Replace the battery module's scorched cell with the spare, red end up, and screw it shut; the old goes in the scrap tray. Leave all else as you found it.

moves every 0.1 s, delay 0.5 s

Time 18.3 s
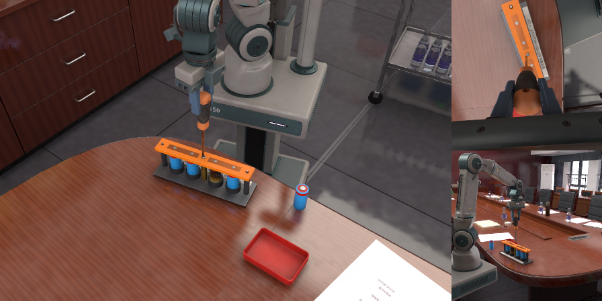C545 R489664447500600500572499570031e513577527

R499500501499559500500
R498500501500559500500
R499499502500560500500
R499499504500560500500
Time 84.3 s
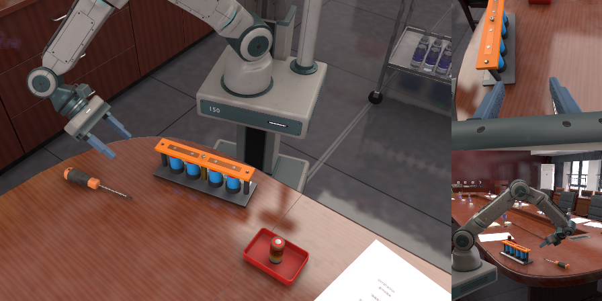C545 R434698450571564469460500408062e453610507

R468521500499500499500
R484516499
R495511499
hold
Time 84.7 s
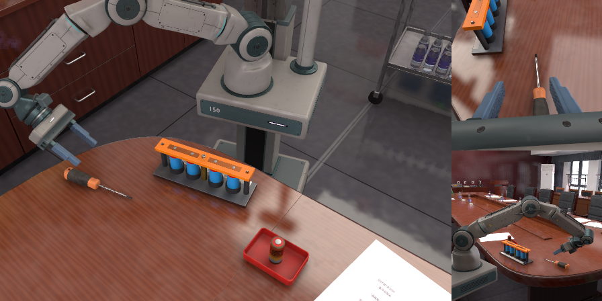C545 R411706452573561470461500408062e439632505

hold
hold
R505503499500502500500
R510508499500503500497
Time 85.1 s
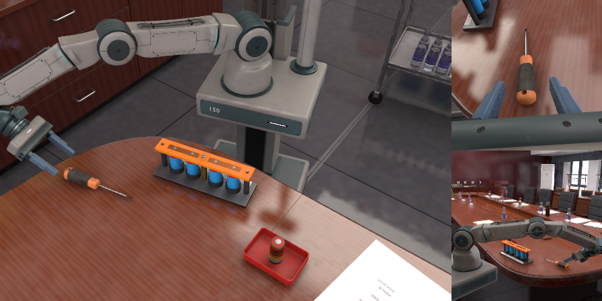C545 R397715452575559470462500407062e431657504

R514513499
R514518497500502500497
R512519496
R509515496500500500497
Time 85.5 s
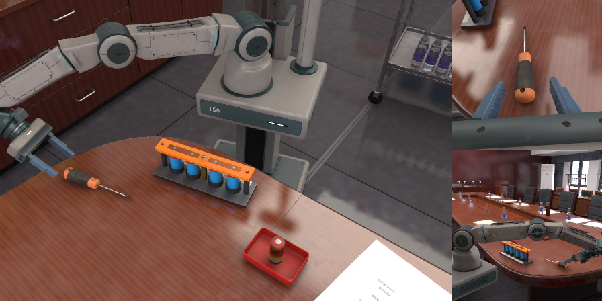C545 R397716452575559469462500408062e431658504

R505509497
R503505499500500500497
hold
R500500500500500501497
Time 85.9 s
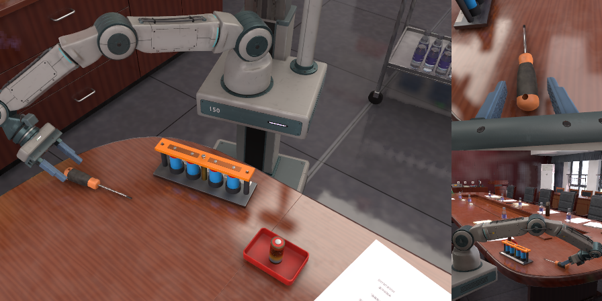C545 R402721451574559466459500409056e432652504

hold
R500500500500500500497
R500500500
R500500500500500500497
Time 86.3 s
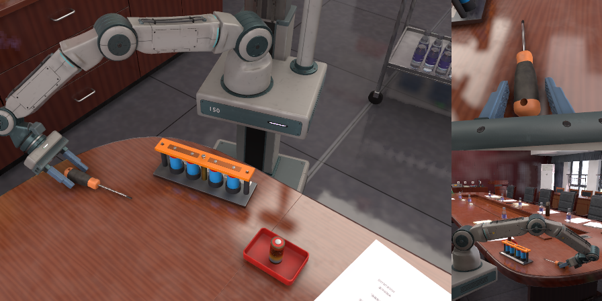C545 R405726450574558466458500409050e433652503

hold
R500499500500500500497
hold
R500500500500500500497
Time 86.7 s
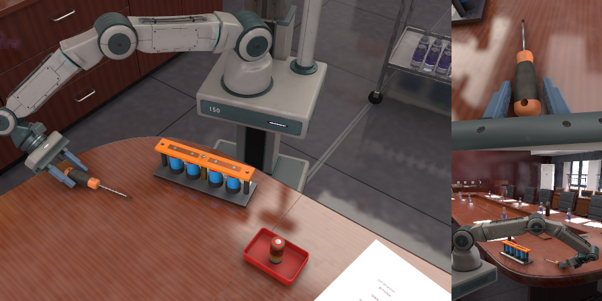C545 R405726450573559466458500409044e433652503

hold
R500500500500500500497
hold
R500500500500500500497
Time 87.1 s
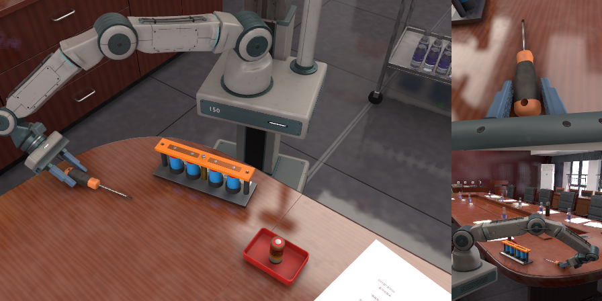C545 R405726450573559466458500409038e433652503

hold
hold
hold
R500493500
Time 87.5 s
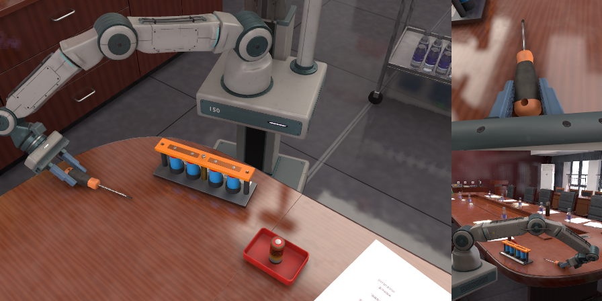C545 R405726450573559466458500409033e433652503

R500484500
R500470500
R501459500
R504453499501498502500
R510453498502496504500
R519455496503492508500
R527458494504488512500
